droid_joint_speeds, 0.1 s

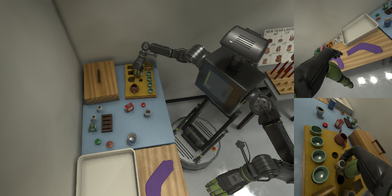R joints -29 33 61 93 76 -86 -61, 214 -573 67, 1 3 -100, 95 30 2, 22, tips 16 27 124, 24 64 125, 7 64 125, -10 43 56, -22 42 51. L joints 47 69 -16 117 78 -91 17, 434 337 344, -1 1 -100, -96 29 1, 96, tips 15 12 123, 21 -106 124, 4 -106 125, -13 -107 122, -28 -104 102. Torso joints 461. Base. Camera 773 257 1236, -33 -43 -84, -80 60 0

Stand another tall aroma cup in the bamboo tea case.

[0.00, -0.01, 0.00, 0.00, 0.00, 0.01, -0.01, 0.92, -0.006, -0.035, 0.010, 0.003, 0.020, 0.004, 0.001, 0.010, 0.005, 0.000, 0.000, 0.000, 0.000, 0.000, 0.000, 0.00, 0.00, 0.00, 0.00, 0.00, 0.00, 0.00, 0.00, 0.000, 0.000, 0.000, 0.000, 0.000, 0.000, 0.000, 0.000, 0.000, 0.000, 0.000, 0.000, 0.000, 0.000, 0.000, 0.000, 0.000, 0.000, 0.00]
